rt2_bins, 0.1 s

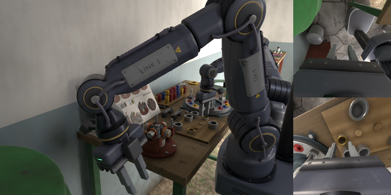R 361 -235 900, 0 0 -100, 25 97 0, 39. L 231 512 1026, -29 -20 -94, -3 -98 21, 36. Base. Camera -25 840 1375, 54 -77 -34, -82 -58 1

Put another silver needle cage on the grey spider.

0 128 128 124 128 128 128 164 128 128 128 128 128 128 171 128 128 128
